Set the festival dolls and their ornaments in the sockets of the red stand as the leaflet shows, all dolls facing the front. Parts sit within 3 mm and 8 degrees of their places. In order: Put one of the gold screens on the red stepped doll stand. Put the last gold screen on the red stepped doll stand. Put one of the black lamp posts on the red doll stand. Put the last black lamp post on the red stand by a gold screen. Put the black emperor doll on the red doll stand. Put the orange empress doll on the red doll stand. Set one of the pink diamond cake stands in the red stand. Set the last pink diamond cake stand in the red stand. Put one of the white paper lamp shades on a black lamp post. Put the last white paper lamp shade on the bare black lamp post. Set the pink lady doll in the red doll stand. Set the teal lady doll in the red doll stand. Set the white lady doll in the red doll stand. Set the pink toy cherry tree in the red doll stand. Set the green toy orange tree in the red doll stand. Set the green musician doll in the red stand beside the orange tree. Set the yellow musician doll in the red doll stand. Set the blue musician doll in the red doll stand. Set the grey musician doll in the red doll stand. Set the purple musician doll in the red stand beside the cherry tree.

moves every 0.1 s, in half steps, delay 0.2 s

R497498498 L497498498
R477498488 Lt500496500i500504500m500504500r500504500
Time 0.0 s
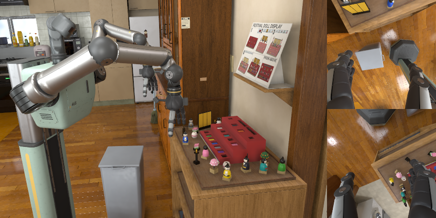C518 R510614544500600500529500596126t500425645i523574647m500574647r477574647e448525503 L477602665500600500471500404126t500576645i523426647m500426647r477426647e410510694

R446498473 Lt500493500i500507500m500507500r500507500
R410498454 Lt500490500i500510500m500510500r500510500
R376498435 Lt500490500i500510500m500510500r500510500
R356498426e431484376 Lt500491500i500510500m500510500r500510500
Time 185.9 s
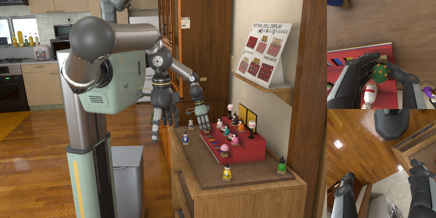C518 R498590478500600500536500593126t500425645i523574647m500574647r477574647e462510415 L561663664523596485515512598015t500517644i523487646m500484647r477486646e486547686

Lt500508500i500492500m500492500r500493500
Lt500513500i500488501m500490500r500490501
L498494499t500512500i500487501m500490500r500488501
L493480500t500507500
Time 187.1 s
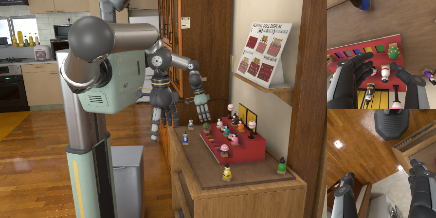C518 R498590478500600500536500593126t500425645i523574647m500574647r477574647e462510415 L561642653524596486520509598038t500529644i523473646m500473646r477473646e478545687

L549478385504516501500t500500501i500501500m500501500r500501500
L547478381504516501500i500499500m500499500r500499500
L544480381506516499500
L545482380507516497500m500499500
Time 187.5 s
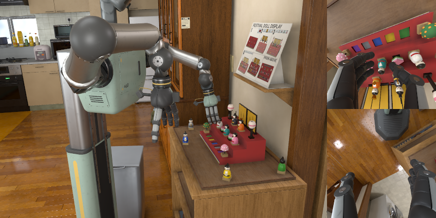C518 R499590478500600500536500593126t500425645i523574647m500574647r477574647e462510415 L571638627522597486530506595034t500527645i523475647m500475647r477475646e499545683

L547486381507514497500
L550488380507514497500e620490412
L553490383507514497500e611484400
L559492387507514497500
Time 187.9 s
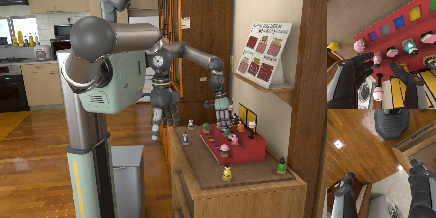C518 R499590478500600500536500593126t500425645i523574647m500574647r477574647e462510415 L581635601522597489541501591036t500528645i523474647m500474647r477474647e525545671

L563500392507514500500
L572510397507514500500
L581522405506514499500
L589534418504516501500e553512378
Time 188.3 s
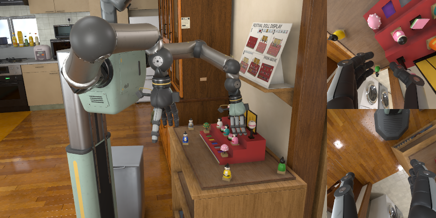C518 R498590478500600500536500593126t500425645i523574647m500574647r477574647e462510415 L595635576521597492551496586036t500528645i523474647m500474647r477474647e547542648

L595542433503516502500e539518378
L601540452499516502500e526524388
L599538468497514500500e518528390
L587534482496512499500e509530398
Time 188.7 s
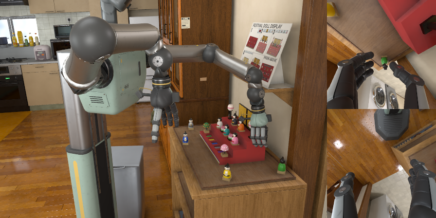C518 R499590477500600500536500593126t500425645i523574647m500574647r477574647e462510415 L616643558518598493560495580036t500528645i523474647m500474647r477474647e559545621

L569528486494510498500
L542518493494508498500
L518514498497504498500
L506506502
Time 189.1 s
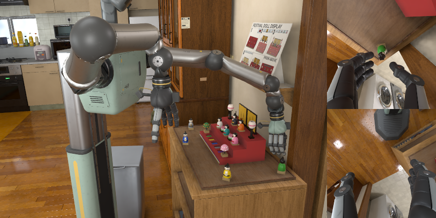C518 R498590477500600500536500593126t500425645i523574647m500574647r477574647e462510415 L633650553516598488567499574036t500528645i523474647m500474647r477474647e561551599

hold
hold
hold
hold
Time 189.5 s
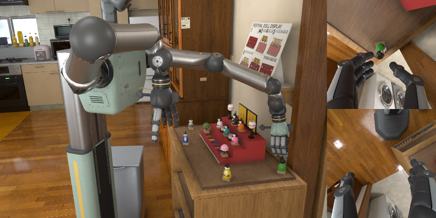C518 R498590478500600500536500593126t500425645i523574647m500574647r477574647e462510415 L635652553516598487568499573036t500528645i523474647m500474647r477474647e561554595

hold
hold
L496496505
hold
L496498502
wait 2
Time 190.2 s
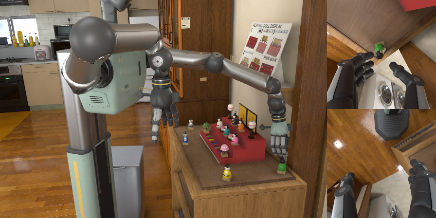C518 R498590478500600500536500593126t500425645i523574647m500574647r477574647e462510415 L635652554516598487568499574036t500528645i523474647m500474647r477474647e561553596

L494510498
L492524497500498500500
L493536500
L496540502t500497500i500502500m500502500r500502500
L496536499t500494500i500505500m500505500r500505500
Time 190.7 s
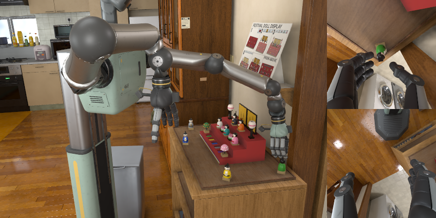C518 R498590478500600500536500593126t500425645i523574647m500574647r477574647e462510415 L634655553516598487567499574036t500528645i523474647m500474647r477474647e560555595

L497526500
L496514502t500494500i500505500m500505500r500505500
L496506502t500494500i500505500m500505500r500505500
L496500502t500494500i500505500m500505500r500505500
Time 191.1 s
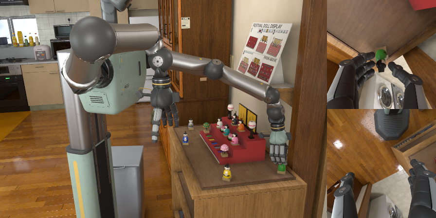C518 R498590477500600500536500593126t500425645i523574647m500574647r477574647e462510415 L634663553516598487567499574029t500524645i523477647m500478647r477477647e559561590

Lt500494500i500505500m500505500r500505500
Lt500494500i500505500m500505500r500505500
Lt500500499i500505500m500500499r500505500
Li500505500m500500499r500505500
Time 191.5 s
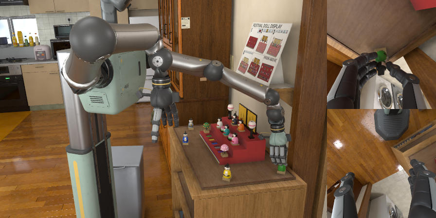C518 R498590478500600500536500593126t500425645i523574647m500574647r477574647e462510415 L634664553516598487567499574018t500518645i523483647m500482647r477483647e559562590

Lt500497499i500500499m500502499r500500499
Lt500493498i500500499m500504499r500500499
Lt500490497i500501499m500506499r500501499
Lt500492498
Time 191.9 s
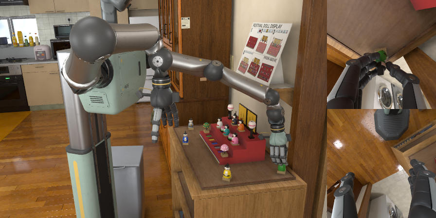C518 R498590477500600500536500593126t500425645i523574647m500574647r477574647e462510415 L634664553516598487567499574019t500518645i523488646m500481647r477488646e559562590

Lt500494498m500508498
hold
hold
L496480502
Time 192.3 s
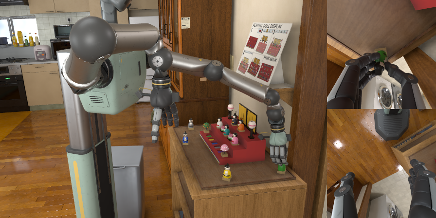C518 R498590478500600500536500593126t500425645i523574647m500574647r477574647e462510415 L634664553516598487567499574016t500514644i523488646m500480647r477489645e559562590

L494462501
L488452503500498500500
L473452503499496502500
L450454508499488502500
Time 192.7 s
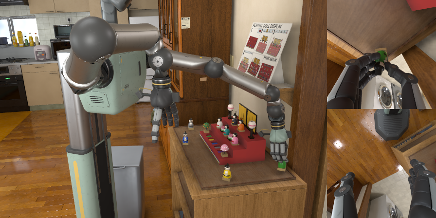C518 R498590477500600500536500593126t500425645i523574647m500574647r477574647e462510415 L634659553517598487567499574016t500514644i523488646m500480647r477489645e560559592

L428456514499480502500
L414454527497472500500
L407456536496464499500
L404458544492458501500
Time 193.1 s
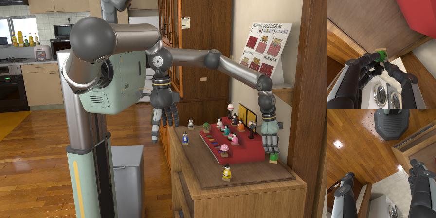C518 R498590478500600500536500593126t500425645i523574647m500574647r477574647e462510415 L622649555518598488558499582016t500514644i523489646m500480647r477489645e560551609

L403460548486454499500
L404464554483452500500
L407468556482452504500
L411470559483450507500t500496499m500510497
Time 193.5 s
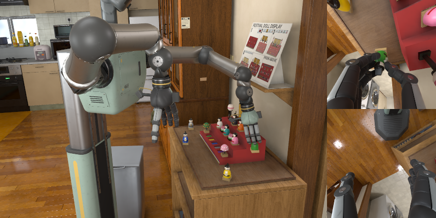C518 R498590478500600500536500593126t500425645i523574647m500574647r477574647e462510415 L602640566523596487528506596016t500514644i523489646m500480647r477489645e554549635

L414472561484448508500e445484576
L418472562487448511500
L419474565491446513500
L422478567496444512500
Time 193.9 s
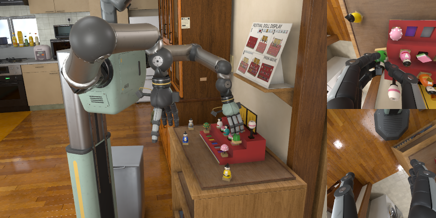C518 R498590478500600500536500593126t500425645i523574647m500574647r477574647e462510415 L586634578525596484495517598016t500515645i523489646m500481647r477489645e542547655

L425480569499442512500
L431482571502440511500
L432486574503438510500
L437490578503440507500
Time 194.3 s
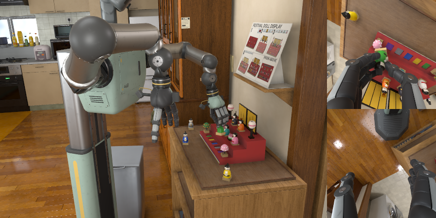C518 R498590478500600500536500593126t500425645i523574647m500574647r477574647e462510415 L567629595522597491448519583016t500515645i523489646m500481647r477489645e529545667

L442496584502440504500
L450504590503440500500
L462512593504442495500
L485528595510446490500
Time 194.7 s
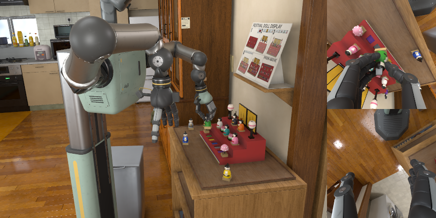C518 R498590478500600500536500593126t500425645i523574647m500574647r477574647e462510415 L554628613520598502416516551016t500515645i523489646m500481647r477489645e516544676

L510544596519454487500
L529556585525468489500
L541564566528482496500
L539566553526488502500
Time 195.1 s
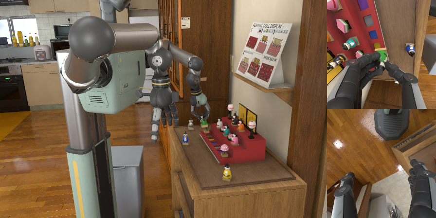C518 R498590478500600500536500593126t500425645i523574647m500574647r477574647e462510415 L553635635524595520404520518016t500515645i523489646m500481647r477489645e505543681

L528560543522492504500
L517548532516496502500
L507530517
L501516508503500500500
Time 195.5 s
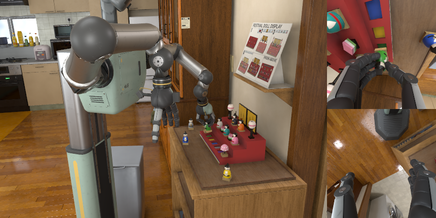C518 R499590478500600500536500593126t500425645i523574647m500574647r477574647e462510415 L561649647520590538402517512016t500515645i523489646m500481647r477489645e516548676

hold
hold
hold
hold
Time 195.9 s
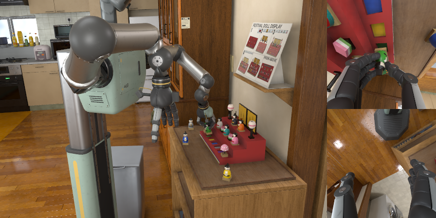C518 R498590478500600500536500593126t500425645i523574647m500574647r477574647e462510415 L561653649520589541402516513016t500515645i523489646m500481647r477489645e519550674

hold
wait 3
L498498496
L499498494
hold
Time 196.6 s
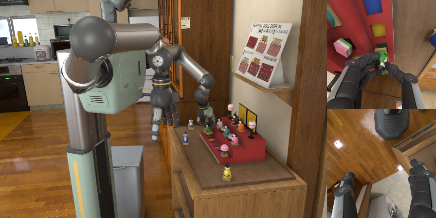C518 R498590478500600500536500593126t500425645i523574647m500574647r477574647e462510415 L562653649520589540402516513016t500515645i523489646m500481647r477489645e519550674

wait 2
L500500497
L499504494
L500506493e515498493
L499506494
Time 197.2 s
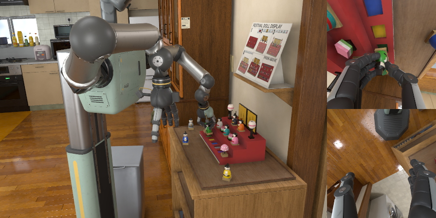C518 R498590478500600500536500593126t500425645i523574647m500574647r477574647e462510415 L562653648520589540402516513016t500515645i523489646m500481647r477489645e520550674

L500506497
L494508498
L494502495
L493498493
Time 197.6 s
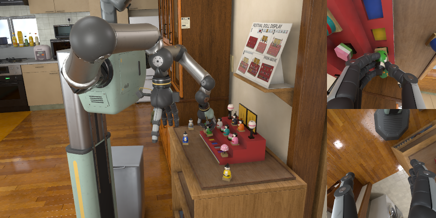C518 R499590478500600500536500593126t500425645i523574647m500574647r477574647e462510415 L562655647520589540402516513016t500515645i523489646m500481647r477489645e522550673

L494498491
L498500496497500500500
L500500503491500506500
L503502507486500509500
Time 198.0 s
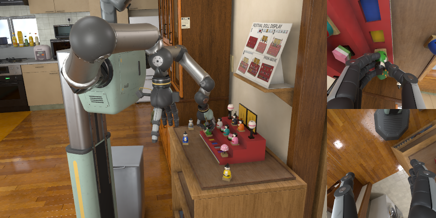C518 R498590478500600500536500593126t500425645i523574647m500574647r477574647e462510415 L561656646520589540402516513016t500515645i523489646m500481647r477489645e522550672

L505502511486500509500
L505502511486500509500
L507502507486500509500
L505502506489500509500
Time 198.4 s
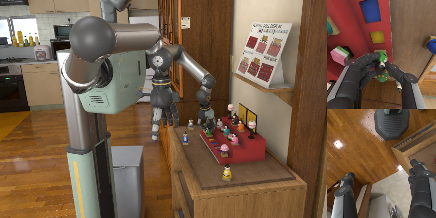C518 R498590478500600500536500593126t500425645i523574647m500574647r477574647e462510415 L562657647515593533401512511016t500515645i523489646m500481647r477489645e518549675

L503502507490500507500
L500502503492500504500
L499500502
hold
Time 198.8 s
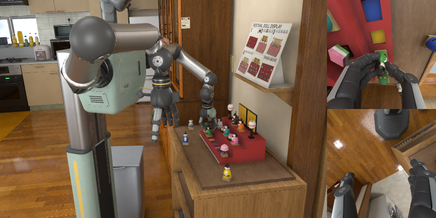C518 R498590478500600500536500593126t500425645i523574647m500574647r477574647e462510415 L563657648509596525401506511016t500515645i523489646m500481647r477489645e515548677

hold
Lt500496499m500507498
L498496499t500498499m500503499
Lt500501500m500499500
Li500499500r500499500
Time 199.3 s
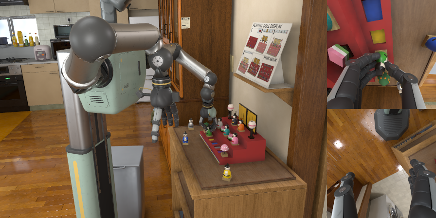C518 R498590478500600500536500593126t500425645i523574647m500574647r477574647e462510415 L564658649508597522401505510015t500515645i523489646m500482647r477489645e515548677

Lt500501500i500498500m500499500r500498500
L497496498t500501500m500499500
L497486493500502500500t500503500i500497500m500498500r500497500
L499474484500506500500t500507500i500494501m500495500r500493501
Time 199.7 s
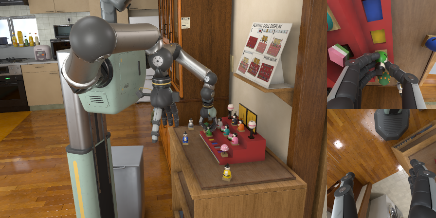C518 R498590478500600500536500593126t500425645i523574647m500574647r477574647e462510415 L564657649508597522401505510019t500516645i523487646m500480647r477488645e515548677

L500470456499514502500t500507500i500492501m500495500r500492501
L501468424496522505500i500493501r500493501
L503472401496528505500m500499499
L505476387496534505500m500502499
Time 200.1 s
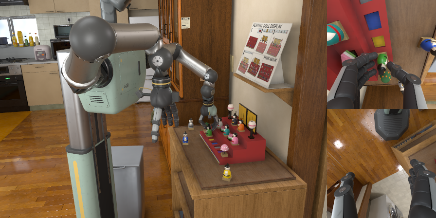C518 R498590478500600500536500593126t500425645i523574647m500574647r477574647e462510415 L564653642508597521402504518029t500522645i523481646m500475647r477481646e516547676

L504482385496536505500t500503499i500496500m500498499r500496500e572504448
L503486384495536506500t500504500i500495500m500498500r500495500
L504488385495536504500e572496434
L503490384495536504500t500502500i500498500r500498500e575482423
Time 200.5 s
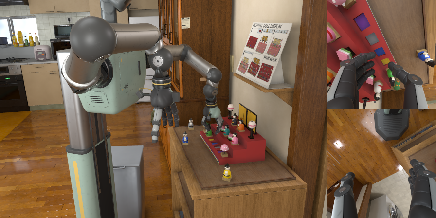C518 R499590478500600500536500593126t500425645i523574647m500574647r477574647e462510415 L565648617509598516410502543033t500525645i523477647m500475646r477477647e529549668

L503490384495536504500e575468413
L505492387496536502500e565476414
L506494386496536502500e556494412
L504498385494536501500e547502411
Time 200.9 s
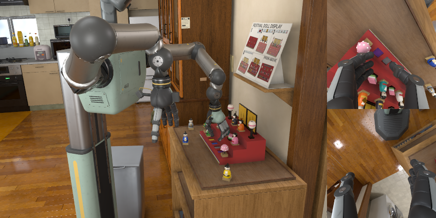C518 R498590478500600500536500593126t500425645i523574647m500574647r477574647e462510415 L566646591510599510425501566036t500528645i523474647m500474647r477474647e545545651

L504500385496536499500e543502410
L505502387496536499500e536504410
L504506389496536499500e528508409
L503510396496532499500e522508415
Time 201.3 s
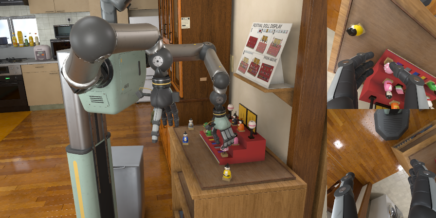C518 R498590478500600500536500593126t500425645i523574647m500574647r477574647e462510415 L567646566511599504446503584036t500528645i523474647m500474647r477474647e556544631

L504514416496526499500
L503518438497520498500
L500520466498512499500
L499518487
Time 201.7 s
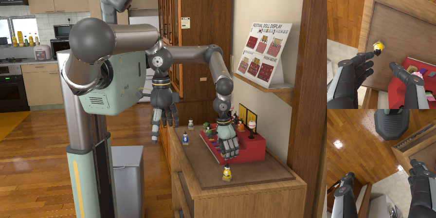C518 R498590477500600500536500593126t500425645i523574647m500574647r477574647e462511415 L569649545512599499466505594036t500528645i523474647m500474647r477474647e560546613

L500510497498502499500
hold
hold
hold
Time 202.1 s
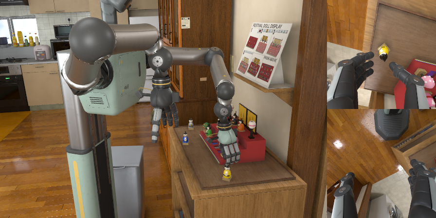C518 R498590477500600500536500593126t500425645i523574647m500574647r477574647e462510415 L569653541512599498470505595036t500528645i523474647m500474647r477474647e561549608

hold
hold
hold
L499498504
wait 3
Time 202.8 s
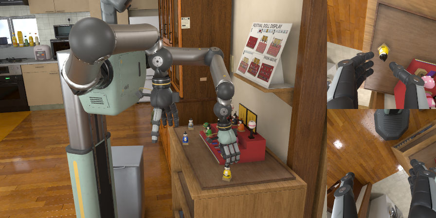C518 R498590477500600500536500593126t500425645i523574647m500574647r477574647e461511415 L569653541512599498470506595036t500528645i523474647m500474647r477474647e561549608

L496510505499500502500
L494524508
L494534508
L495538504t500498500i500502500m500502500r500502500
